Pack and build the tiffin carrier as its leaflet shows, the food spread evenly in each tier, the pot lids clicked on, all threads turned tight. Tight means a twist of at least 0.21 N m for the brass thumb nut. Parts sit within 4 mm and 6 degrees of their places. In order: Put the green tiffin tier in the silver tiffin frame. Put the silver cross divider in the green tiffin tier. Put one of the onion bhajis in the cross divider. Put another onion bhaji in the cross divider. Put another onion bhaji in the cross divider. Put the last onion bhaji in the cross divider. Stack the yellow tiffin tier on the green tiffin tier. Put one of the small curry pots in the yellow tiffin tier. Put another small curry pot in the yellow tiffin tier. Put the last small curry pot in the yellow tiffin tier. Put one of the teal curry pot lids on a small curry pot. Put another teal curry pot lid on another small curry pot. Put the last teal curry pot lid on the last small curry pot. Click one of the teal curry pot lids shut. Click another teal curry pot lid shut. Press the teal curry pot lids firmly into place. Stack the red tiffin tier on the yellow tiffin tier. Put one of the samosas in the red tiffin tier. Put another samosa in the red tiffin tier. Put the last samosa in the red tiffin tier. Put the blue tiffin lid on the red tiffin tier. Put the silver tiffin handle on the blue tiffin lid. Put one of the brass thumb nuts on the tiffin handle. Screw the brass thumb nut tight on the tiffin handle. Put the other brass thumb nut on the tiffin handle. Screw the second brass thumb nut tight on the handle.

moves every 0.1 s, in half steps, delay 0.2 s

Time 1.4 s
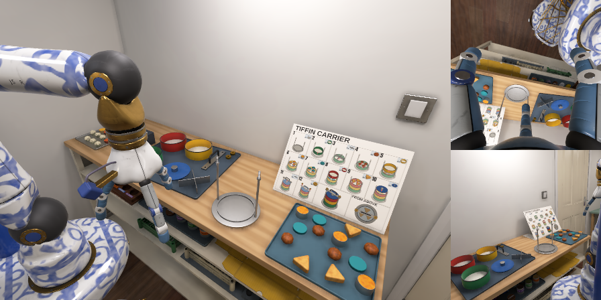C530 R459585332500600499437501577142t500418647i571541647m429541647e378526339

hold
Rt500498499i502501499m498501499
Rt500490495i509505495m491505495
Rt500481488i518510489m482510489
Rt500476483i522512484m478512484
Rt500481485i517510486m483510486
Rt500490491
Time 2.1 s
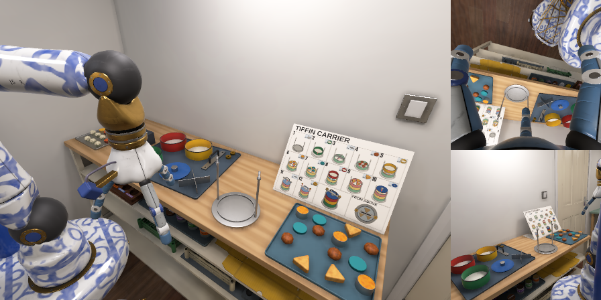C530 R459585332500600499437501577142t500401636i586549638m414549638e378526339

Rt500497496
hold
hold
R500496500
R500484500e500484500
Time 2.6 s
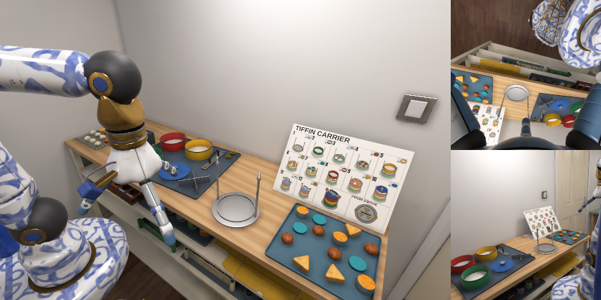C530 R459585332500600499437501577142t500391627i595555629m405555629e378526339

R500468500e500466500
R500456500e500454500
R500446500e500454500
R500444500e500456500
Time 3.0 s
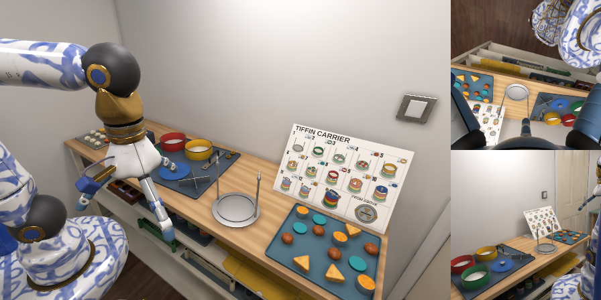C530 R459581332500600499437501577142t500391627i595555629m405555629e378523339

R500450500e500456500
R500458500e500456500
R500458500e500456500
R500458500e500456500
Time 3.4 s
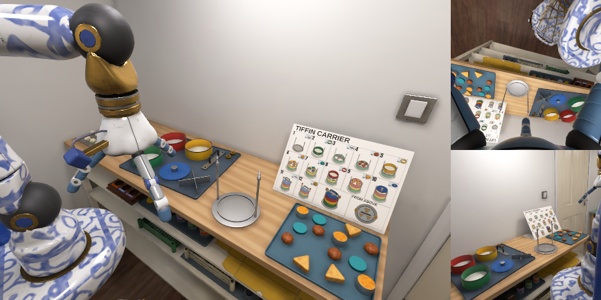C530 R459570332500600499437501577142t500391627i595555629m405555629e378514339

R500456500e500456500
R500458500e500456500
R500466500e500456500
R500480500e500468500
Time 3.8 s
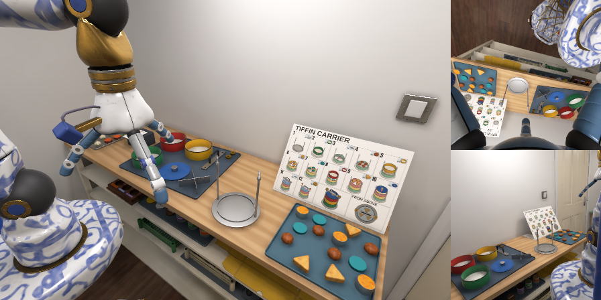C530 R459560332500600499437501577142t500391627i595555629m405555629e378502339

hold
hold
hold
hold
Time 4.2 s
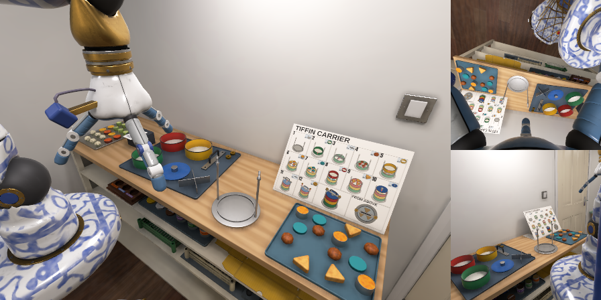C530 R459557332500600499437501577142t500391627i595555629m405555629e378498339

hold
R491490526500498500500t500506505i495497504m505497504
R480482555500496500500t500512510i489494508m511494508
R467482582500494500500t500512510i489494508m511494508
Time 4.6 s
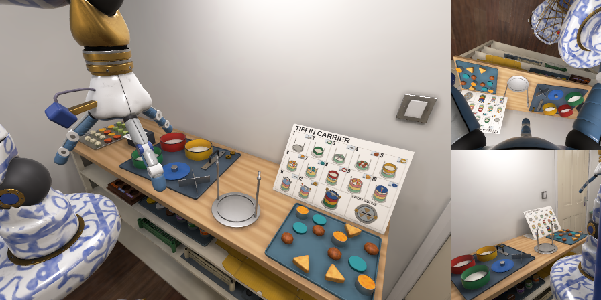C530 R459557332500600499437501577142t500392627i595555629m405555629e378498339

R462488598500494500500t500512509i490494507m510494507
R458494608501492502500t500504503i492495506m508495506
R458498608502492501500t500504503
R459502610502492501500t500503502i496498503m504498503
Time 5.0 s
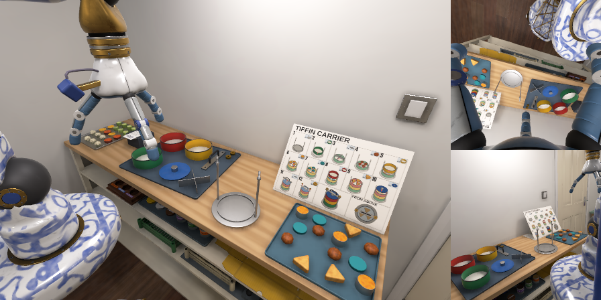C530 R452554350501600498434502575142t500405639i583548638m417548638e372499337

R458504608502492501500t500504503
R459506610502492501500t500501501i497498502m503498502
R459510610502494501500t500506502i489494505m511494505
R460512609502494501500t500501500i498499501m502499501
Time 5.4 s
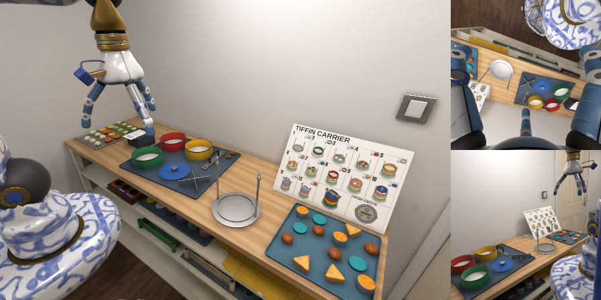C530 R443554375501600498429502570142t500409642i578545642m422545642e371499337

R460514607502492501500i502501499m498501499
R460518607502492501500
R460522607502492501500t500499500
R458524608502494501500
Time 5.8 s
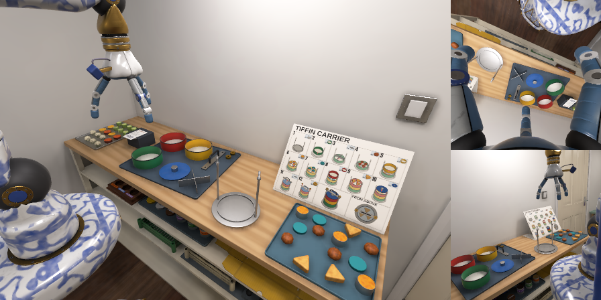C530 R436557395501600498426502567142t500411642i576544643m424544643e375498340

R460526607502494501500
R459530605502492501500
R461534605502492501500
R461538603502492501500
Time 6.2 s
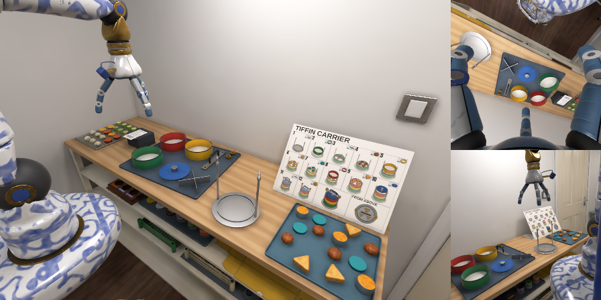C530 R426563420500600498422501563142t500410642i578545642m422545642e386497350

R461540603502494499500
R463544602502494499500
R462548600502494501500
R463554598504492501500
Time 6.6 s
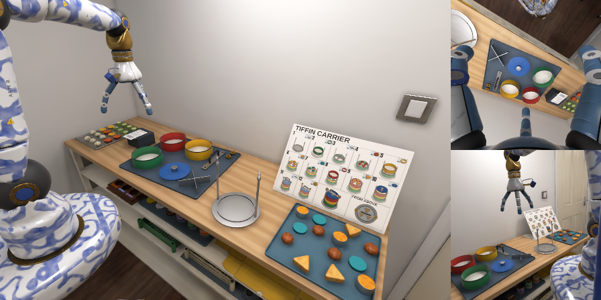C530 R418571442501600498419502559142t500410642i578545642m422545642e396500365

R463556598504492499500
R465560595502494499500
R466566593502494501500
R467572588502494501500
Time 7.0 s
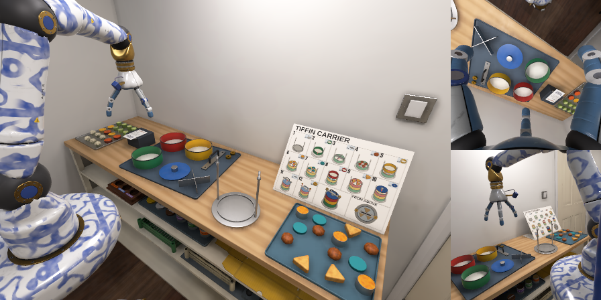C530 R411582462500600499416501555142t500410642i578545642m422545642e402507383

R468574584504494499500
R469580582504494499500
R472586577502494499500
R474592570502496499500
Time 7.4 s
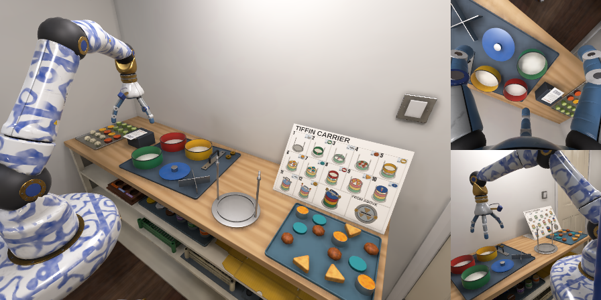C530 R405595477500600499414501552142t500410642i578545642m422545642e404515396

R476598563502496499500
R480602555504496499500
R485606548504496501500
R489606534
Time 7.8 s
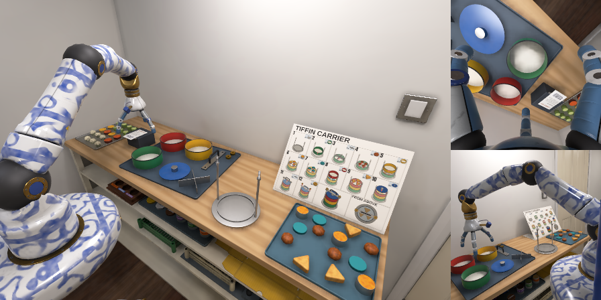C530 R400615491500600498413501549142t500410642i578545642m422545642e403530412

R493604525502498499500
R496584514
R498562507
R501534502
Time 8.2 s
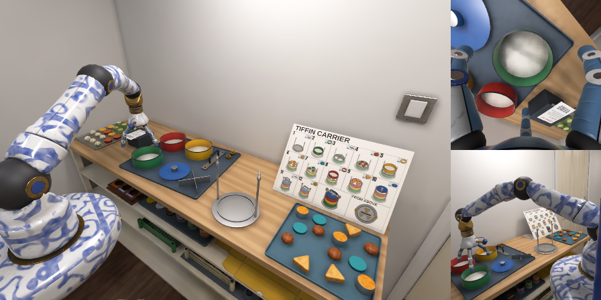C530 R397636498500600499412500547142t500410642i578545642m422545642e402544421

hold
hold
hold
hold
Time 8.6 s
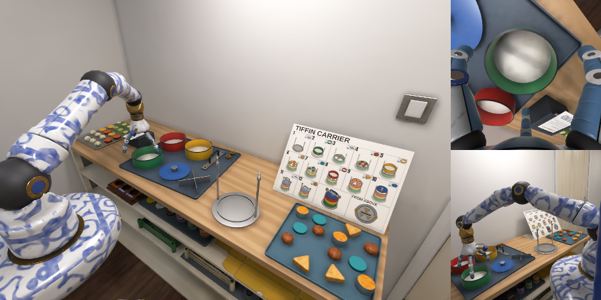C530 R397642499500600500412500547142t500410642i578545642m422545642e401549424

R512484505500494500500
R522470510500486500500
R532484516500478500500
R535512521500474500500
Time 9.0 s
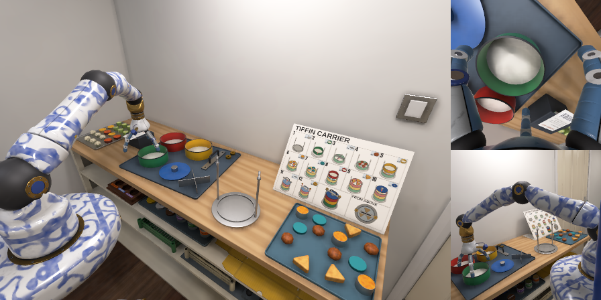C530 R399639500500600500410500543142t500410642i578545642m422545642e402548423

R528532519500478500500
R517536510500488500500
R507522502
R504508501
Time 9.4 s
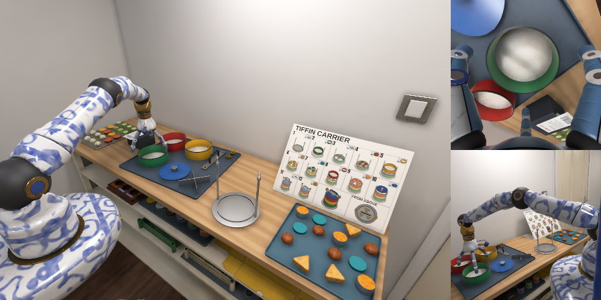C530 R405644503500600500404500530142t500410642i578545642m422545642e404556426

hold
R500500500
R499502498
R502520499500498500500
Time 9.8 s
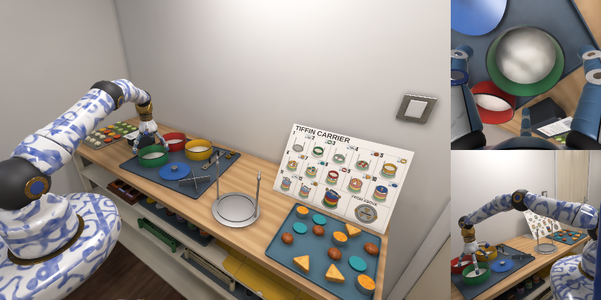C530 R406645503500600500404500529142t500410642i578545642m422545642e405557426

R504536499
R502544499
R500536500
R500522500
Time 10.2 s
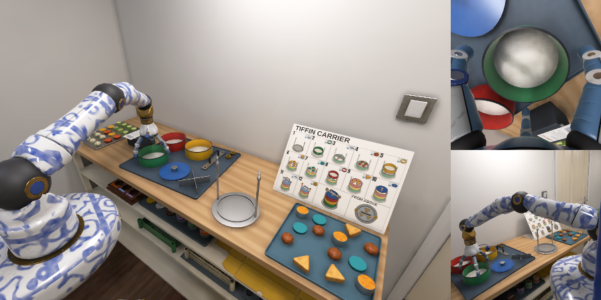C530 R406651503500600500404500529142t500410642i578545642m422545642e405560427

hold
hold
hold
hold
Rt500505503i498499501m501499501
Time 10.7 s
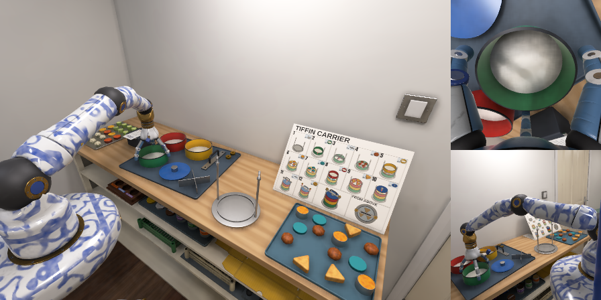C530 R406654503500600500404500529142t500410642i578545642m422545642e405562427

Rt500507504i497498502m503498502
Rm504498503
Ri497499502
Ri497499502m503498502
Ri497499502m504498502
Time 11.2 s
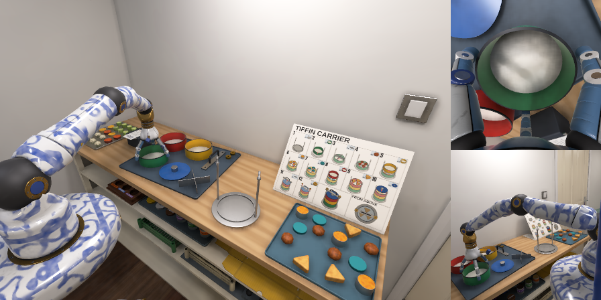C530 R406654503500600500404500529142t500417646i575543644m426543645e405562427

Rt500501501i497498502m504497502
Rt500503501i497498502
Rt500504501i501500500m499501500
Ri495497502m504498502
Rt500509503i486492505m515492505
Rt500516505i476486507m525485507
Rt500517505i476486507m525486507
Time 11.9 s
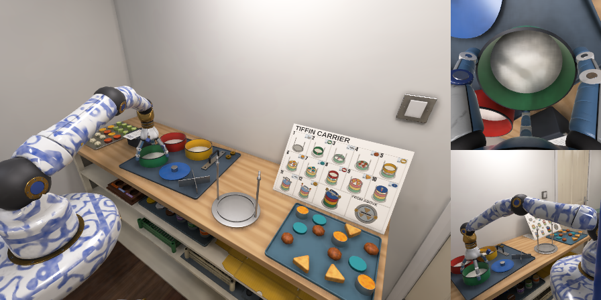C530 R406654503500600500404500529142t500420647i571541646m430541646e405562427

Ri476488506m523487506
Rt500517504i477488506
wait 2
R503472497
R507442494
R518414484
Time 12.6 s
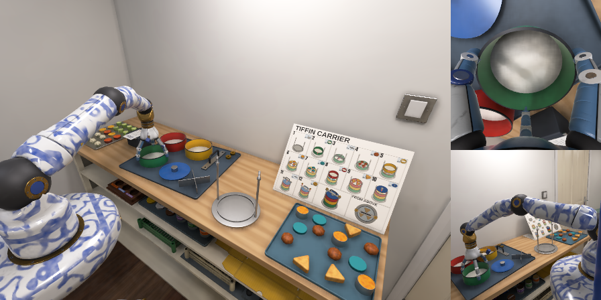C530 R406652503500600500404500529142t500420647i570540646m430540646e405560427

R528402475
R540402466500498500500
R550408457
R559416450498496501500
